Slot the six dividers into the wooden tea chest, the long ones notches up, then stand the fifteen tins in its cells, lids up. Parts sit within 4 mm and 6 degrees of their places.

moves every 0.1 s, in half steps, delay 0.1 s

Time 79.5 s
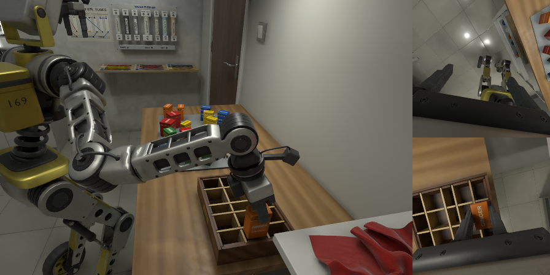C528 R533600344534594507520500402031e446571347 L358526531500600500583500444110e292487508

R500548500
R500536500
R500520500
hold
R500500500
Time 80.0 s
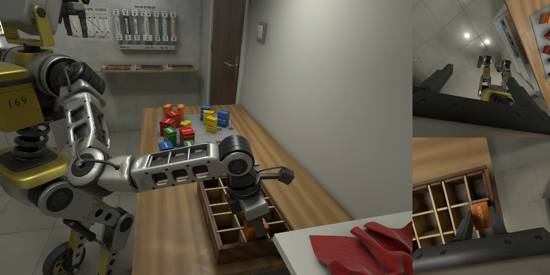C528 R533608344534594506520500402031e444573347 L358526531500600500583500444110e292487508

hold
R500500500500500500511
hold
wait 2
R500498500500500500515
R500482500
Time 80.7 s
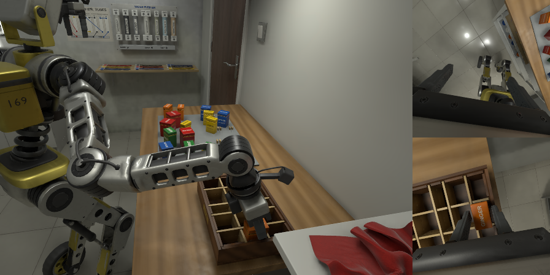C528 R533608344534594506520500402055e444573347 L358526531500600500583500444110e292487508

R498462505500498500500
R492440526500490500500e505488497
R486430555500482500500e506490499
R475452589500474500500
R467484615501466502500e494510501
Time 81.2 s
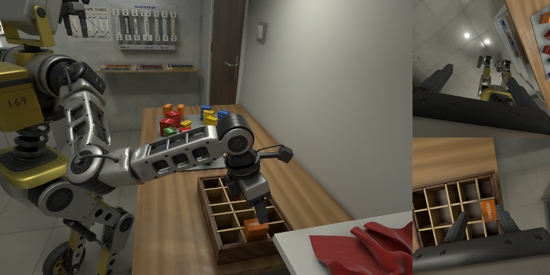C528 R531595353534594510529499404057e445571346 L358526531500600500583500444110e292487508

R464500625501460502500e498516505
R465502629501460502500e505510506
R463502630501460502500e510504507
R463502630503460501500e518500509
R463500630503460501500e527496511
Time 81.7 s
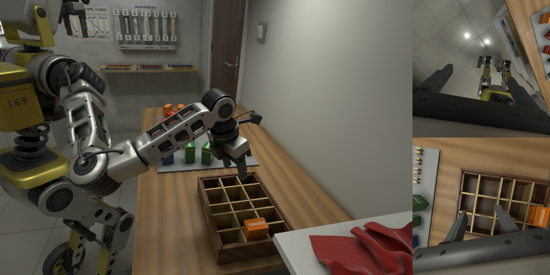C528 R521594386527594520561499421057e447573348 L358526531500600500583500444110e292487508

R463500630500460500500e535490514
R463500628500460500500e544482519
R463502628503460501500e550476523
R465506623503460501500e554470526
R467512613503464501500e553466528
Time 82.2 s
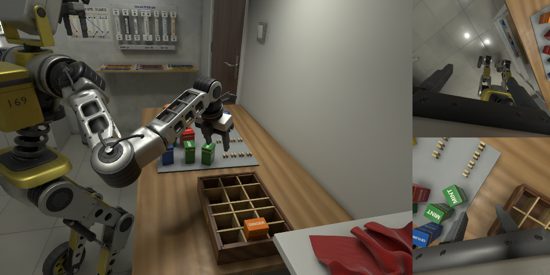C528 R511594417519594528584499445057e456569352 L358526531500600500583500444110e292487508

R476520580503476501500
R487526544502486499500
R497520517
R500506504
hold
